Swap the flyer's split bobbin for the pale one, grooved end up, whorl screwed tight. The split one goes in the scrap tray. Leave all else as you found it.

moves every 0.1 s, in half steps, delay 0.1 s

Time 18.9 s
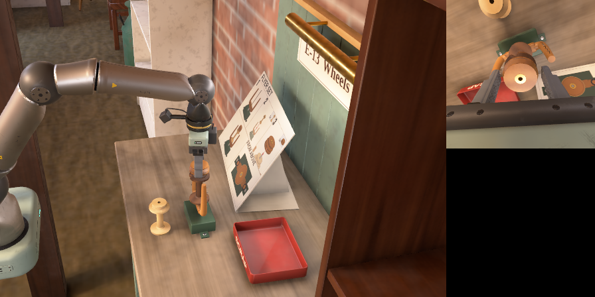C533 R486697532500600500512500599062e398630518

R500500500500608500500e499498512
R500500500500608500500
R501500498500608500500
R502500501500608500500
R500500500500608500500
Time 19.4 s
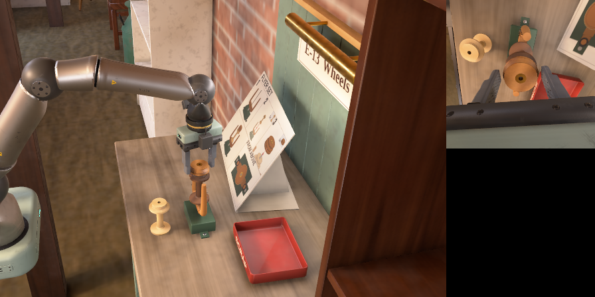C533 R487697532500600500592500540062e397629522

R500500500500608500500
R500500500500608500500
R500500500500610500500
R500500500500610500500
R500500500500608500500
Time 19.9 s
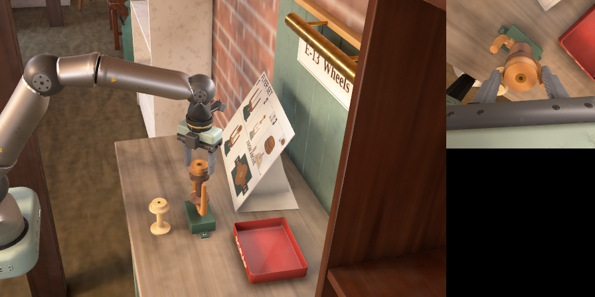C533 R487697532500600500580500440062e397629528

R500502500500602500500e497498510
R500502500500592500500
R500500500498566499500
R499500502498528499500
R500498500500506500500
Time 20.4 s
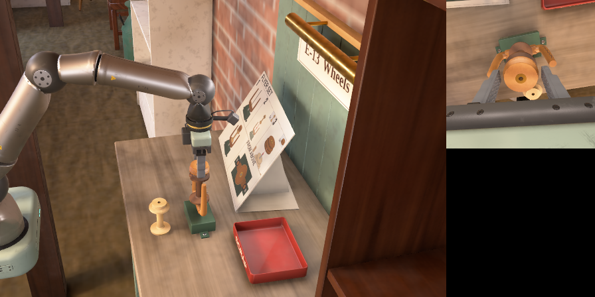C533 R487698532500600500513500401062e397629531

hold
R500500500500500500478
hold
hold
hold
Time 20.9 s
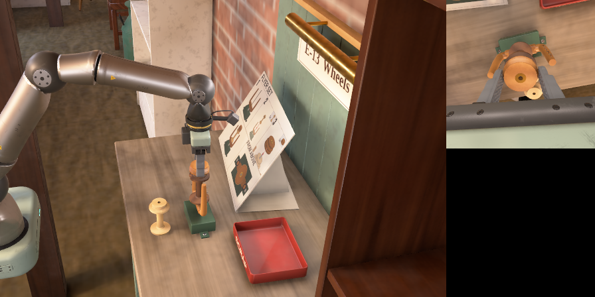C533 R487697532500600500512500401053e396629532

R500500500500480500500
R500500500500446500500
R500500500500418500500
R500500500500402500500
R500500500500394500500
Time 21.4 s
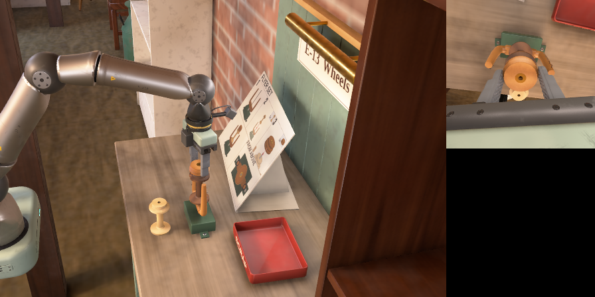C533 R487697532500600500555500417053e396629530

R500500500500392500500
R500500500500392500500
R499500502500392500500
R499500502500390500500
R499500502500390500500
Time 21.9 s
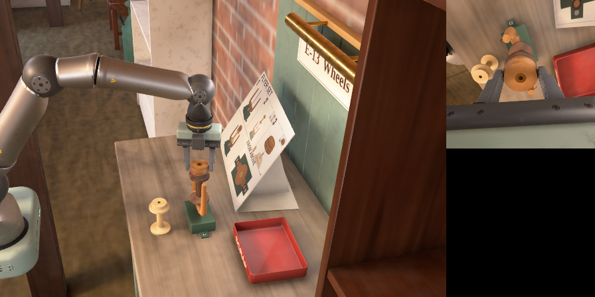C533 R487697532500600500600500506053e397629526

R499500502500392500500
R499500502500392500500
R499500502500392500500
R499500502500390500500e504504475
R499500502500390500500
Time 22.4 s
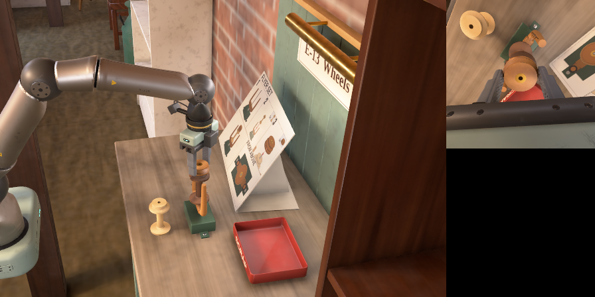C533 R487697532500600500545500589053e397629521

R499500502500392500500
R499500502499392502500
R499500502499390502500
R500500500500392500500
R500500500500392500500
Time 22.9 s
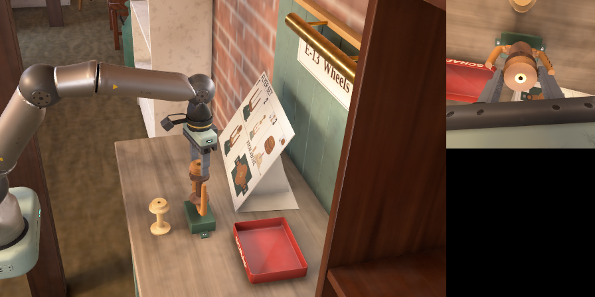C533 R487697532500600500445500583053e398630516

R500500500500392500500
R500500500500392500500
R500500500500390500500e505508474
R500500500500390500500
R500500500500392500500
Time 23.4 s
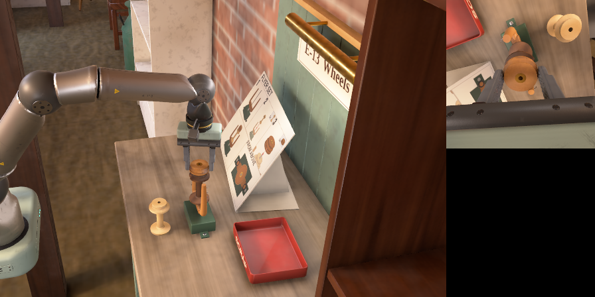C533 R487697532500600500400500494053e399632510

R500500500500392500500
R500500500500392500500
R500500500500392500500
R500500500500392500500e510516470
R500500500500392500500
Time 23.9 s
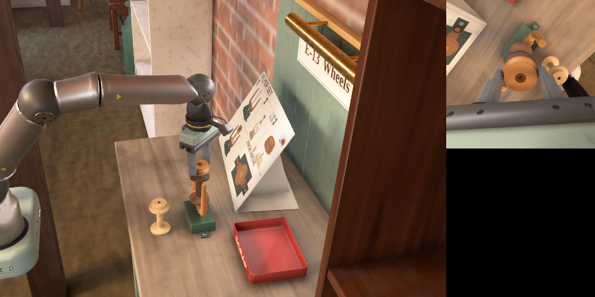C533 R487697532500600500455500411053e401634504

R500500500500396500500
R500500500500408500500
R500500500500434500500e510516477
R500500500500470500500
hold
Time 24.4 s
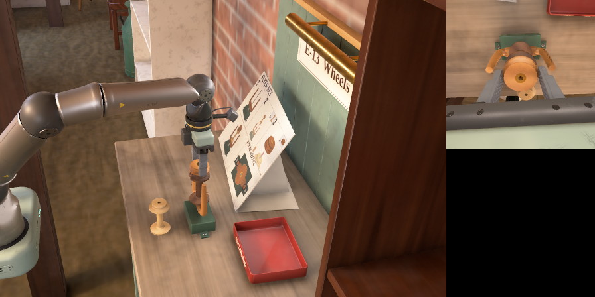C533 R487697532500600500533500406053e403639496

hold
R500500500500500500510
R500500500500500500509
hold
hold
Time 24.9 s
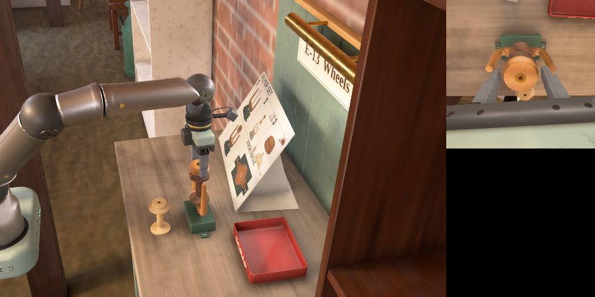C533 R487697532500600500534500406062e403639496

R500500500500506500500
R500500500500536500500
R500500500500568500500
R499500502500590500500
R500500500500604500500
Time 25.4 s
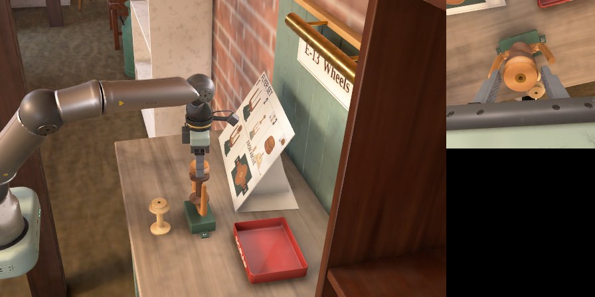C533 R487697532500600500498500400062e403637498

R500500500500608500500
R500500500500608500500
R500500500500608500500e496490519
R500500500500608500500
R500500500500610500500
